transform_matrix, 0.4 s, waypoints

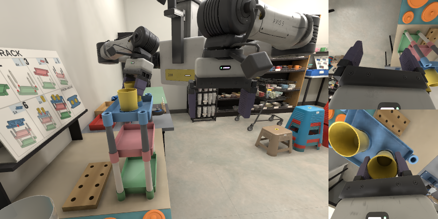R 557 79 1176, 42 -7 -90, -15 -99 0, 55. L 606 383 1171, 0 0 -100, 48 -88 0, 94. Base. Camera 908 463 1280, -77 -55 -33, -57 82 -4
right matrix: 0.894 -0.148 0.423 0.557 -0.132 -0.989 -0.067 0.079 0.429 0.004 -0.903 1.176; gripper: 0.055
left matrix: 0.880 0.476 0.000 0.606 0.476 -0.880 -0.001 0.383 0.000 0.001 -1.000 1.171; gripper: 0.094
base: 0.000 0.000 0.000

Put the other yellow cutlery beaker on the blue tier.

right matrix: 0.895 -0.148 0.420 0.557 -0.132 -0.989 -0.067 0.079 0.425 0.004 -0.905 1.166; gripper: 0.042
left matrix: 0.880 0.475 -0.001 0.606 0.475 -0.880 0.000 0.383 -0.001 0.000 -1.000 1.172
